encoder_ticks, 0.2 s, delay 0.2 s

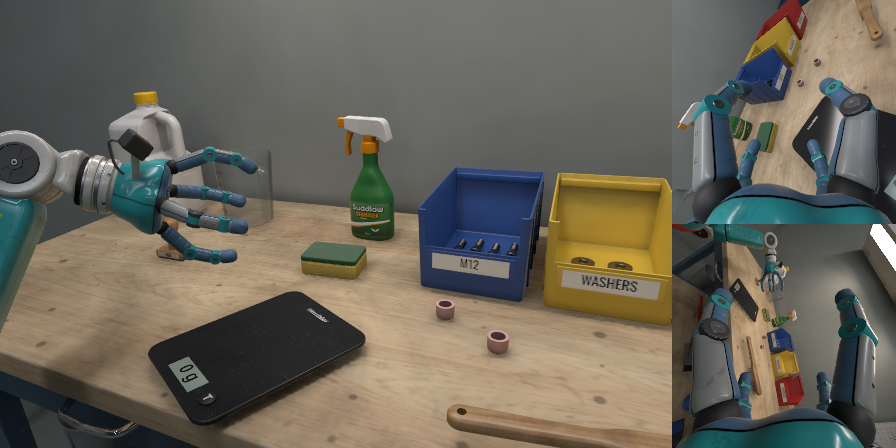R joints 34 40 -14 122 115 -58 30, 362 -77 1192, -7 99 -7, 92 10 38, 126, tips 0 -73 123, 72 0 123, 0 72 123, -72 0 123. L joints -9 19 59 135 -106 82 -112, 326 505 1076, 93 -14 -33, -13 -99 6, 95, tips 0 56 125, 52 0 125, 0 -52 125, -52 0 125. Torso joints 498. Camera 273 -27 1253, 29 89 -36, 94 -33 -6
2432,2499,1886,3433,3356,1388,2392,126,0,-73,123,72,0,123,0,72,123,-72,0,123,1943,2267,2725,3586,840,2986,772,95,0,56,125,52,0,125,0,-52,125,-52,0,125,498

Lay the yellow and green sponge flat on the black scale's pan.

2431,2499,1885,3433,3356,1388,2391,126,0,-73,123,72,0,123,0,72,123,-72,0,123,2013,2341,2640,3540,632,3051,965,112,0,63,123,62,0,123,0,-62,123,-62,0,123,498
